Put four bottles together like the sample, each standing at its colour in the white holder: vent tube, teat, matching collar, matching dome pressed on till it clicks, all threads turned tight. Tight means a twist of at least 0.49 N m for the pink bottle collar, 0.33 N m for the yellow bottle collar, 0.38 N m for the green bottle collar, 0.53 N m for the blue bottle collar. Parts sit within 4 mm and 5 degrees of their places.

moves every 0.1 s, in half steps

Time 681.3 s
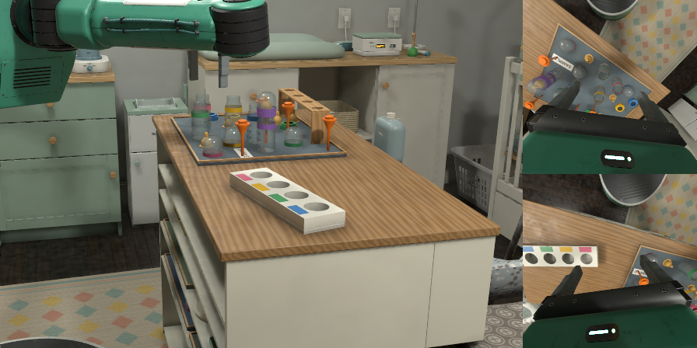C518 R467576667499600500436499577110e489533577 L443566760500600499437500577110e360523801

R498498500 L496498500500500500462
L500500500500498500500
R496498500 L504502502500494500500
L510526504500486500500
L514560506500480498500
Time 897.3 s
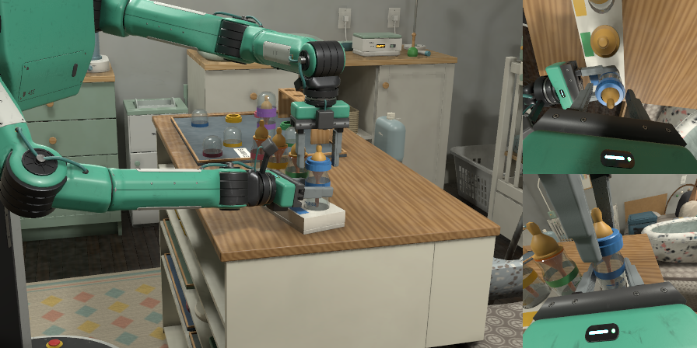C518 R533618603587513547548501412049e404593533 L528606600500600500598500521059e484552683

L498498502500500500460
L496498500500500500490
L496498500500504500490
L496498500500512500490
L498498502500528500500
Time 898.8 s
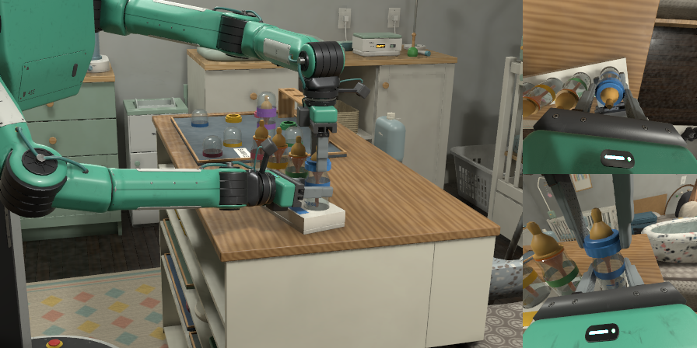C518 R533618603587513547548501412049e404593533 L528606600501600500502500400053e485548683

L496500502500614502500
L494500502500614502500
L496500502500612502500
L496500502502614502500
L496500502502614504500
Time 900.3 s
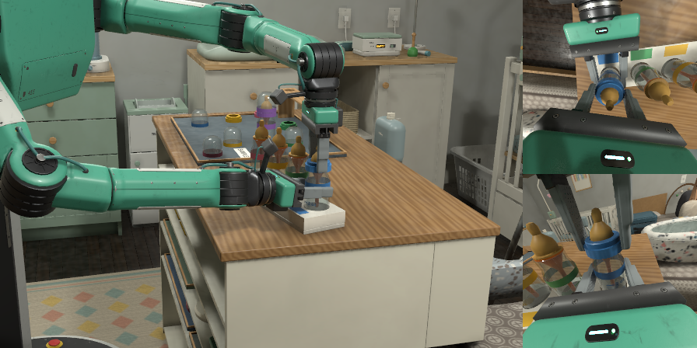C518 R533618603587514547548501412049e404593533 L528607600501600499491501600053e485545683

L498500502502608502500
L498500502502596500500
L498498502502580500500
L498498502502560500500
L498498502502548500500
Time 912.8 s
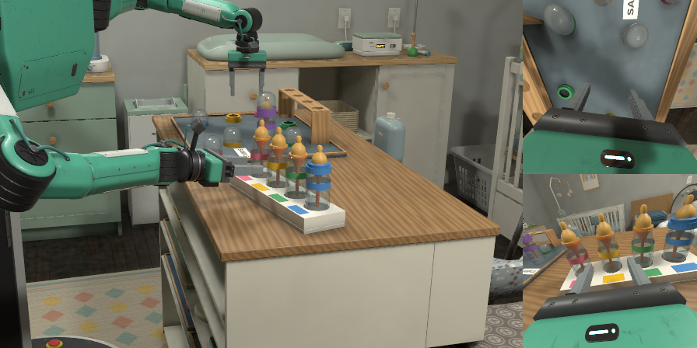C518 R496614630587514547548501412064e400588525 L486605774500600499400500491072e402530806

L472544600502464500500
L474542598500464500500e464498504
L474542600500464500500
L474542600500464498500
L472544600502464498500
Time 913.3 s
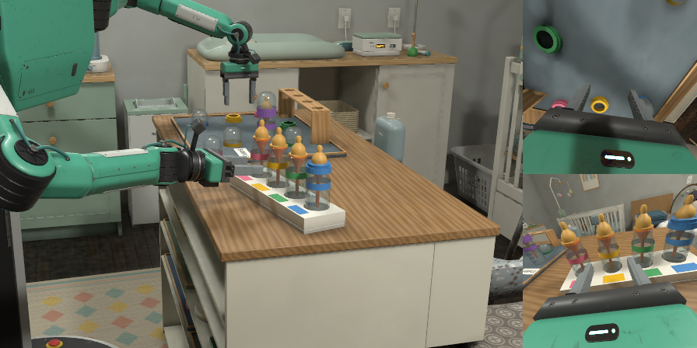C518 R496614630587514547548501412064e400588525 L480618801500600499409500458072e393529807

L474542596502466500500
L474540592500468500500e498504500
L478534578500472500500e502508500
L484524556502478500500e504508500
L490512532502488500500
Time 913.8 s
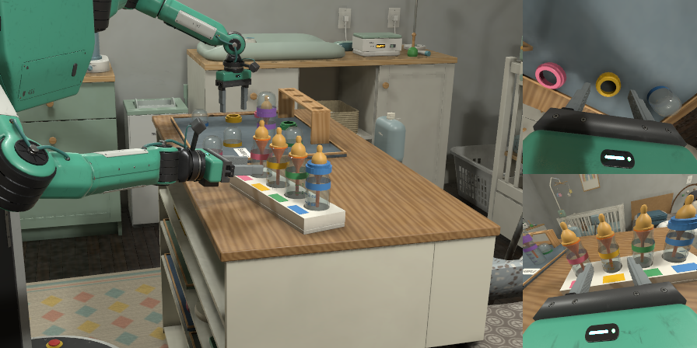C518 R496614630587514547548501412064e400588525 L475627821500600500422499437072e393529807

hold
hold
hold
hold
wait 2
L498496496
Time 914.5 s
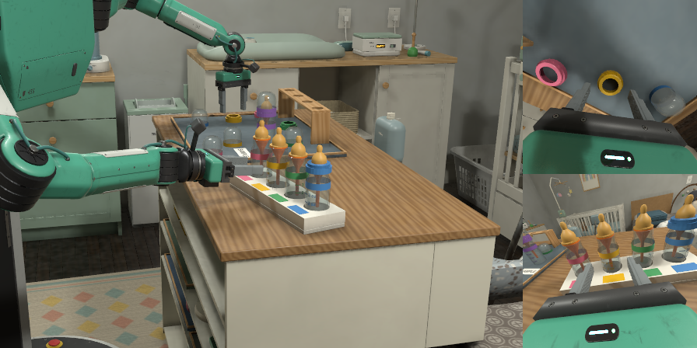C518 R496614630587514547548501412064e400588525 L475627822500600500422500437072e393529807

hold
hold
L498498500
L498500500
L498510498
L500520496
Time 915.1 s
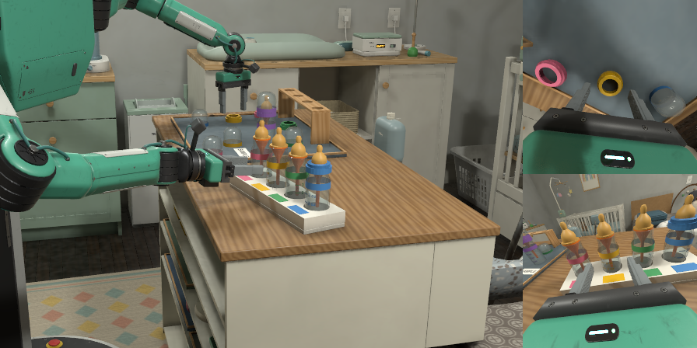C518 R496614630587514547548501412064e400588525 L475628821500600500422500437072e393529807

L500524496
R498500498 L500524498
L496520500
R496498498 L498516498
L496508498
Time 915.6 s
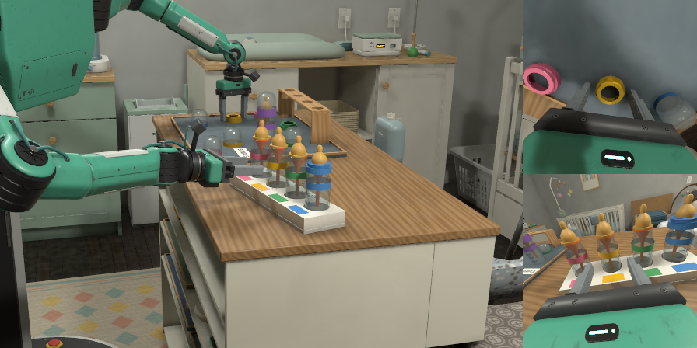C518 R496615629587514547548501412064e400588525 L475634821500600500422500437072e397530807

hold
hold
hold
L498498500500500500476
hold
hold
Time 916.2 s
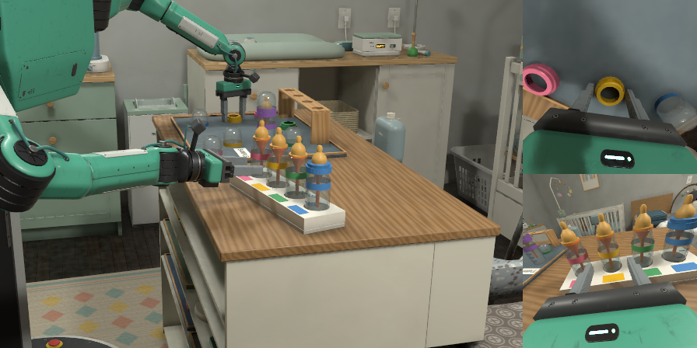C518 R496615629587514547548501412064e400588525 L475635821500600500422500437060e397530807

L498496498
hold
hold
R504500502
R516502510
R528504516 L498496498
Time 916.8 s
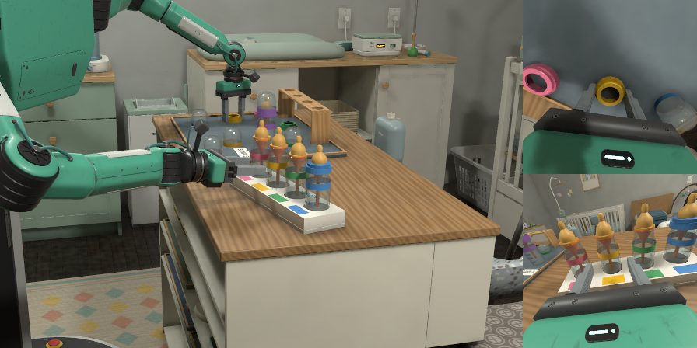C518 R498615631587514547548501412064e401589526 L475635821500600500422500437053e397530807

R532506520 L500494498
R534506520 L498484498500498498500
R534506520 L498466494
R534506518498500498500 L500448476500494500500
R532506518 L506436446500484500500e480498502
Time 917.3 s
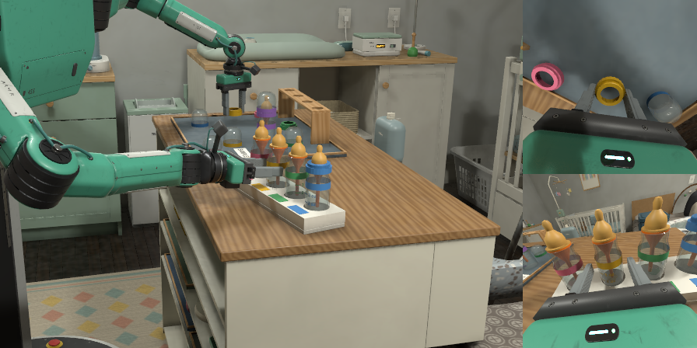C518 R508617636587513547548500412064e407590534 L476627818500600500425500434053e394529807

R532504518e528498530 L512436422500476500500
R528504516 L516442404500472500500e496498500
R518504510 L516450396500470500500
L518450394500470500500
R498500500 L518452394500468500500
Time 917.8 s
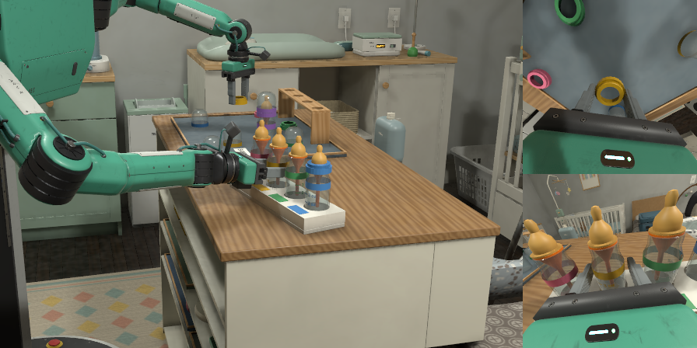C518 R513618639587513547548500412064e411590539 L481613792500600500444500417053e392528807

L516452394500468500500
L516454394500468498500e532510498
L518454396498468498500e542518496
L518452396498470500500
L518450394500470500500
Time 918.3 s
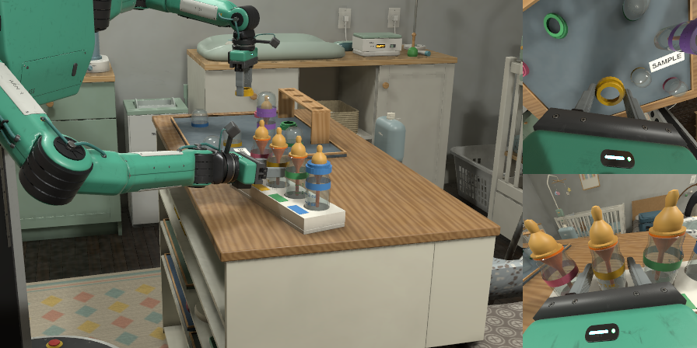C518 R513618640587513547548500412064e412590539 L485601765500600500470500405053e401530806

L516452394500468500500
L518452394498468498500
L518456392498468498500
L518464390500468500500
L518472388500466500500
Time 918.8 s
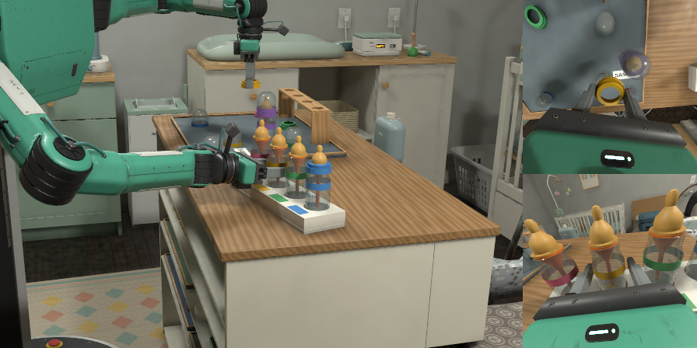C518 R513618640587513547548500412064e412590539 L491591737500600500498500400053e420533802

L518482386500466500500
L518490386498466500500
L520496386498466498500
L518500386500466498500e598510438
L518502384500466498500e596506432
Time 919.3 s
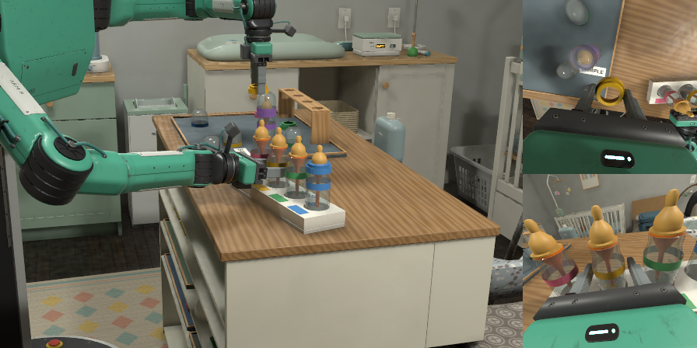C518 R513618640587513547548500412064e412590539 L496589708500600500529500404053e446537789

L518500384498466500500
L518500384498466500500
L518498384498466500500
L518500384500466498500
L518500386500466498500e570502406
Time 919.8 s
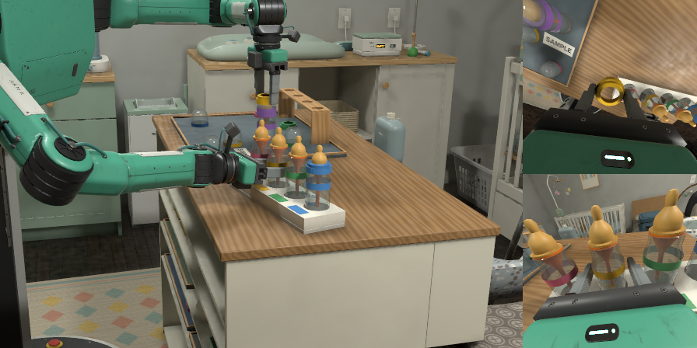C518 R513618640587513547548500412064e412590539 L502590678500600500556500417053e468539768

L518500386500466498500e564504400
L518498386498466500500e556506400
L516500386498466500500e550506396
L516500388500466498500
L516500390500468498500
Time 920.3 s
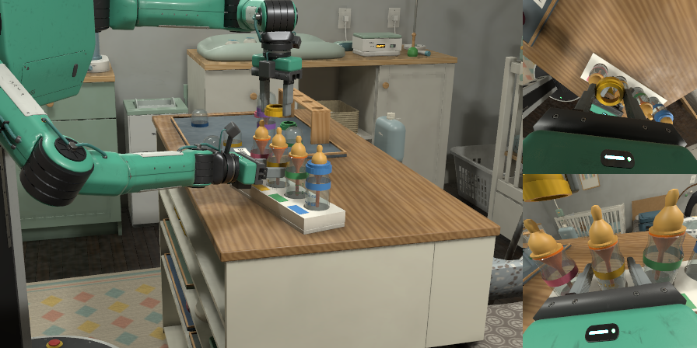C518 R513619640587513547548500412064e412590539 L506590651500600500577500436053e483540741

L512500408498474500500
L508498434498482500500
L504498464498488498500
L500498486
hold
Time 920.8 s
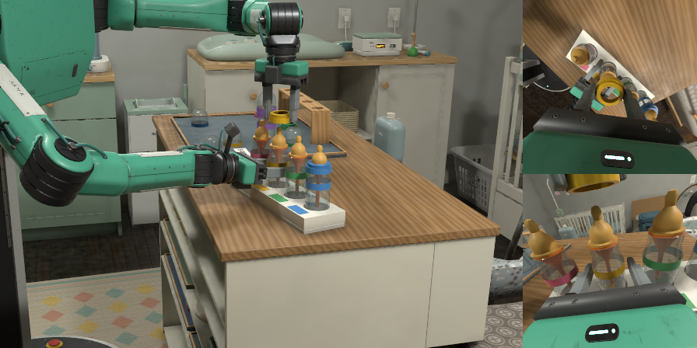C518 R513618639587513547548500412064e412590539 L509591636500600499586499449053e486540727

L498498500
hold
L496508500
L492526502
L492544504
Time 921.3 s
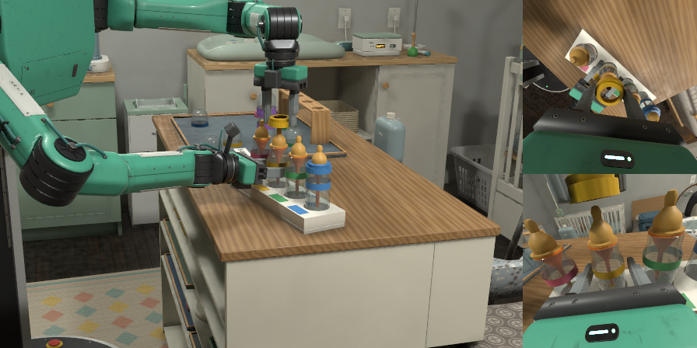C518 R513618639587513547548500412064e412590539 L508595636500600499586499449053e486542727

L494556502
L496552500
L498538500
L498522500
L498516500
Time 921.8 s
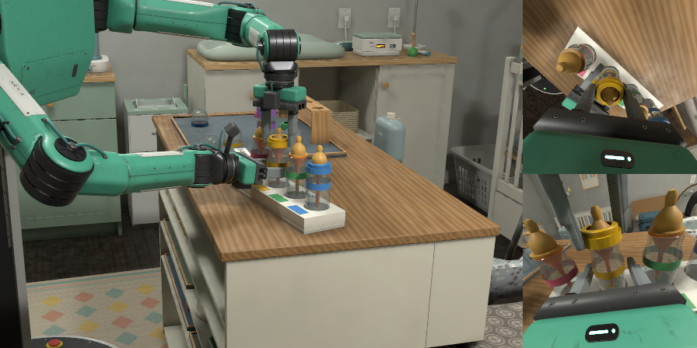C518 R513618639587513547548500412064e412590539 L508605636500600499586500449053e486547727

L498512500
hold
hold
hold
R498498500500500500460
R498498500500500500460
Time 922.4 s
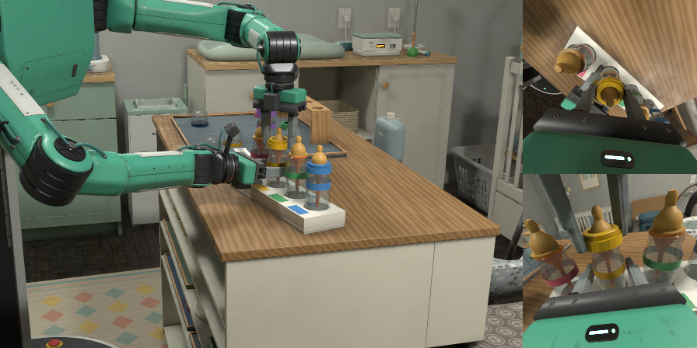C518 R513618639587513547548500412051e412590539 L508606636500600499586500449053e486548727

R498498500500500500460
R498498498500500500490
R498498498500500500490
R498498498500500500490 L498502500
L498500500
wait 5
L496500498
L494500496
hold
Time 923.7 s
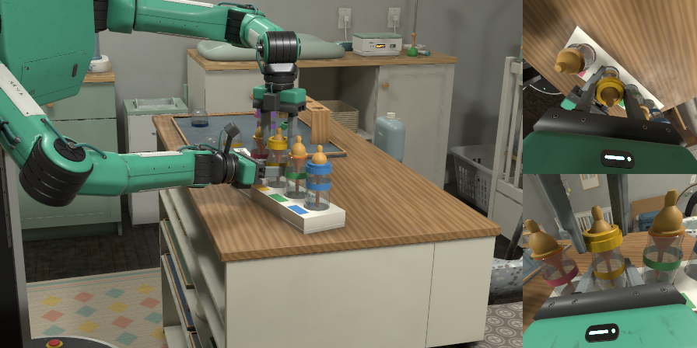C518 R513618639587513547548500412051e412591539 L508606636500600499586500449053e486548727

R498498500 L496502498
L498504500
hold
hold
L496502498502500500500
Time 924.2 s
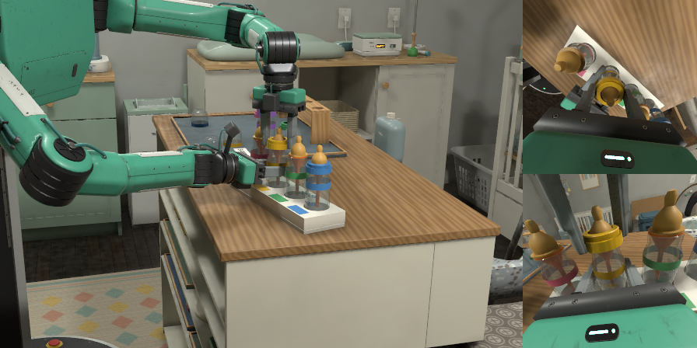C518 R513618639587513547548500412051e412590539 L508606636500600499586499449053e486548727

L496500496
L498500496
hold
L500496500
R498498502 L500496502
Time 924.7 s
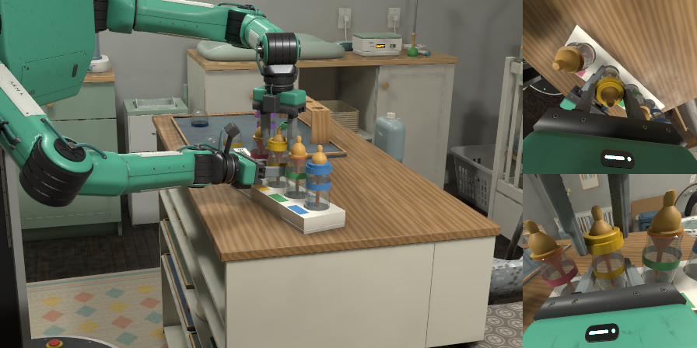C518 R513618639587513547548500412050e412590539 L508606636500600500586500449053e486548726

L498496504
hold
L496496502
hold
L494496500
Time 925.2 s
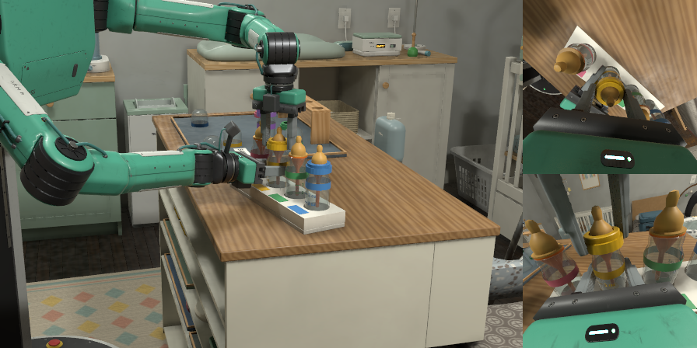C518 R513618640587514547548500412050e412590539 L508606636500600500586500449053e486548727

hold
L494496498
hold
L496496496
hold
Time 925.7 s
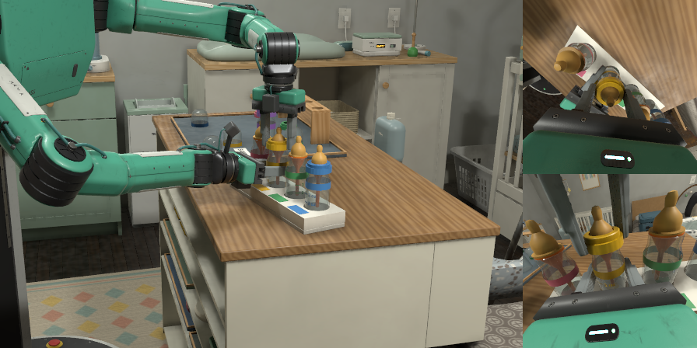C518 R513618639587513547548500412050e412590539 L508606636500600500586500449053e486548727

L498498498
L498500500
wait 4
L496502502
hold
hold
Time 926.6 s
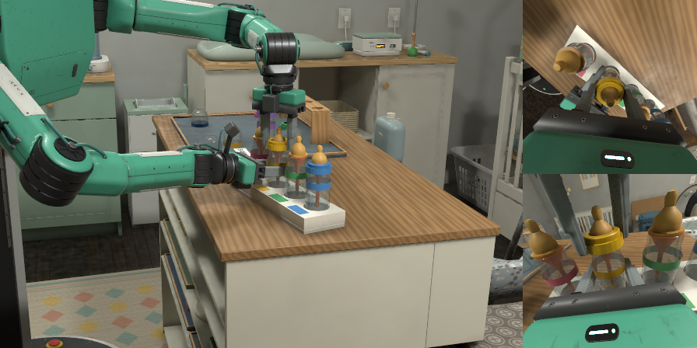C518 R513618639587513547548499412050e412590539 L508606636501600500586499449053e486548727

hold
L498502502500500502490
hold
hold
L496502500
L496502500500504500500
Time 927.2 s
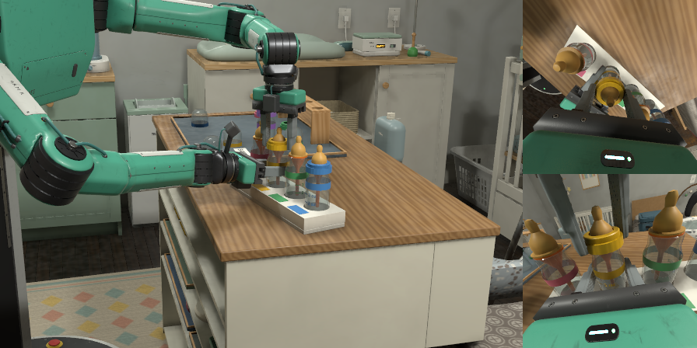C518 R513618639587514547548499412050e412590539 L508606636500600499586500449052e486548727

L496502500500512500500
L496502502500528500500
L496502502500548500500
L496502500502572502500
L498502500502596502500
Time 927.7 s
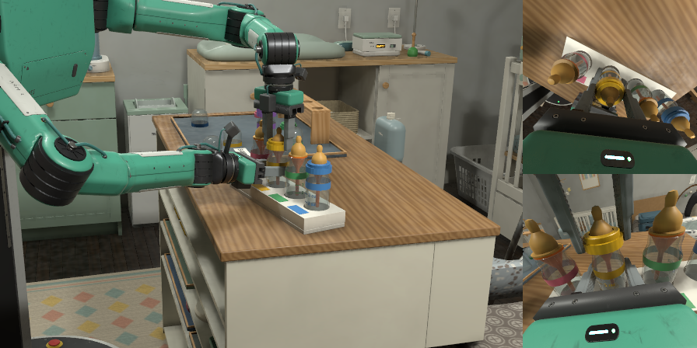C518 R513618639587514547548500412050e412590539 L508606636500600499565499424052e486548727

L496502500502610500500e502488496
L496502502502614500500
L496502502502614500500
L498502502502614502500
L498502500502614500500
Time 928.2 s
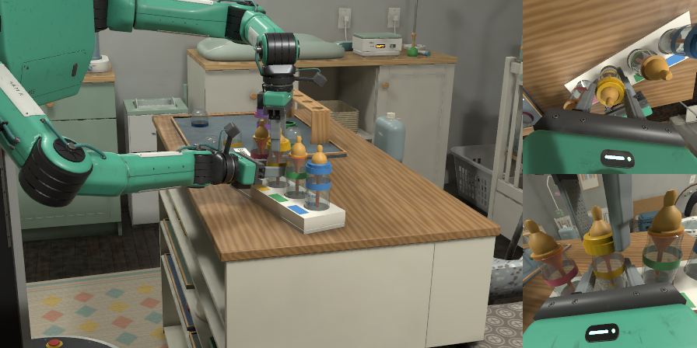C518 R513618639587513547547500412050e412591539 L508607636500600499470499405052e486545727

L498502500504614500500
L496502500504616500500
L498502500502614500500
L498502500502614500500
L498502500502614498500
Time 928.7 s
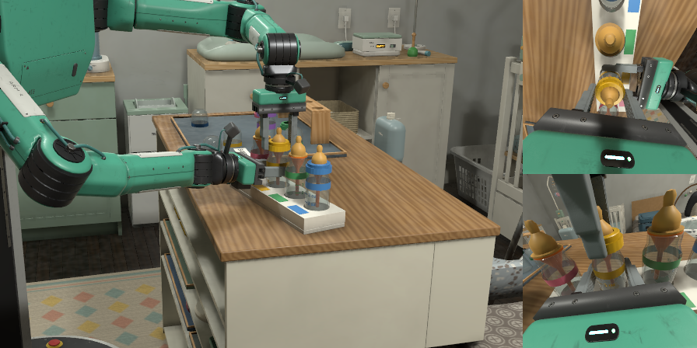C518 R513618639587513547547500412050e411591539 L508607636499600499403499476052e486544727

L496502500502614498500
L496502500502614498500e502492494
L496502498502614498500
L498502498502616500500
L498502498502614500500
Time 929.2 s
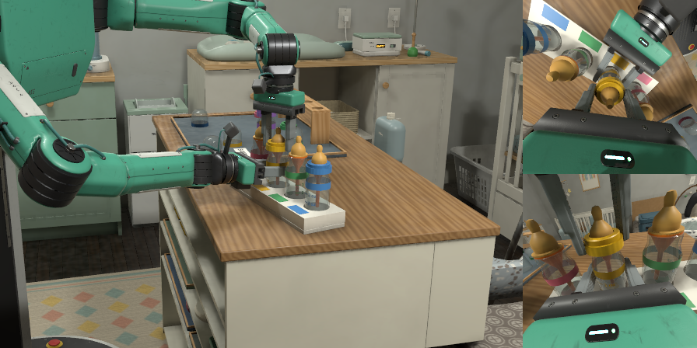C518 R513618639587513547548500412050e411591539 L508607636500600500429500571052e486542727

L496502500500614500500
L496502500500614498500
L496502500500614500500
L496502498502614500500
L496502498502614500500e502492492
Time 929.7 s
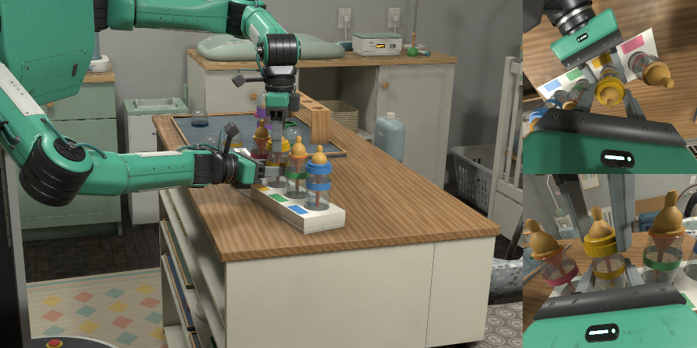C518 R513618639587513547548499412050e412590539 L508607636500600500523500597052e486542726

L496502500500606500500
L496502500500590500500
L496502500500580500500
L496502500500576500500
L496502500500560500500
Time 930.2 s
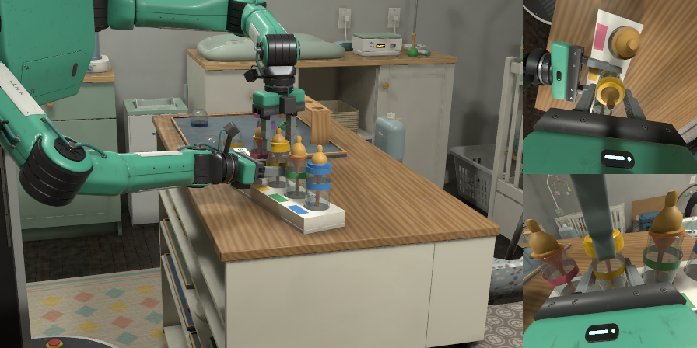C518 R513618639587513547548499412050e412590539 L508607636500600500587500549052e487540726

L496502500500530500500
hold
hold
L496502500500500500510
hold
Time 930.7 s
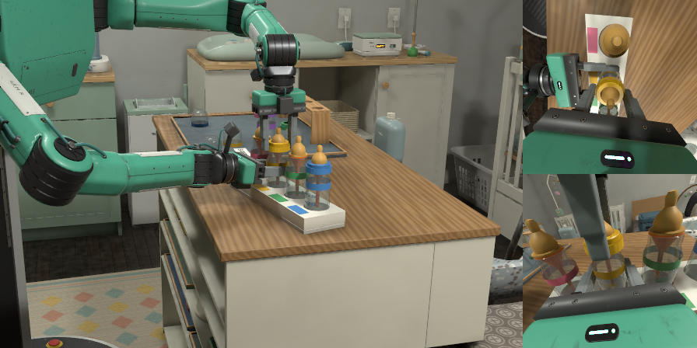C518 R513618639587513547548500412050e412590539 L508607636500600500593500537061e487540726

hold
hold
L498496500500496500500
L498498500500472500500
L498498500500444500500
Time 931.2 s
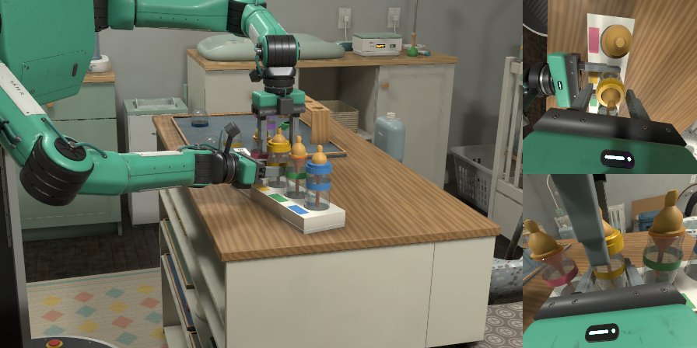C518 R513618639587514547548500412050e412590539 L508608636500600500590500544062e486541726

L498498500500418500500
L498498500500398500500
L498498500500388498500e500502498
L498498500500386498500
L496498500500386500500
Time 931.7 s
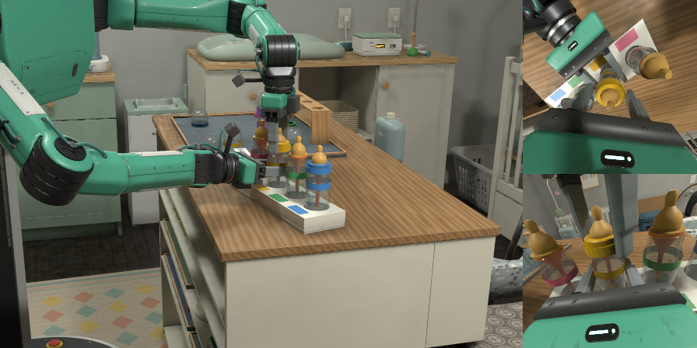C518 R513618639587514547548500412050e412590539 L508608636500600500522500598062e486541726

L496500500498388500500
L498498500498388500500e500504498
L498498500500386500500
L498496500500386500500
L498498498500386498500
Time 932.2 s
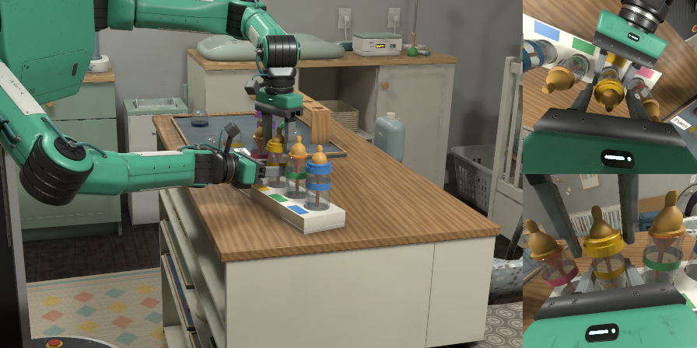C518 R513618639587514547548500412050e412590539 L508608636500600500428500570062e486543726

L498498500500386498500
L498500500498386500500e500504500
L498498500498388500500
L498496500500388498500
L496498500500386498500
